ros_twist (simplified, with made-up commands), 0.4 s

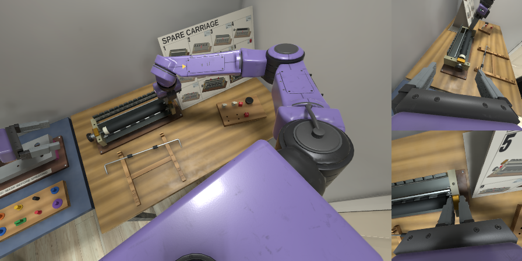R 539 -212 900, 22 -3 -97, -12 -99 0, 15. L 594 210 972, 5 -87 -50, -100 -6 0, 94. Base. Head -36 63. Camera 101 -37 1498, 37 -27 -89, -59 -81 0

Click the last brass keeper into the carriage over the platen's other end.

right_twist: {linear: {x: 0.002, y: 0.000, z: -0.047}, angular: {x: 0.00, y: 0.03, z: 0.00}}
right_gripper: {position: 0.000}
left_twist: {linear: {x: -0.012, y: 0.002, z: 0.004}, angular: {x: 0.00, y: -0.01, z: 0.00}}
left_gripper: {position: 0.094}
cmd_vel: {linear: {x: 0.000, y: 0.000}, angular: {z: 0.000}}
head: {pan: 0.00, tilt: 0.00}
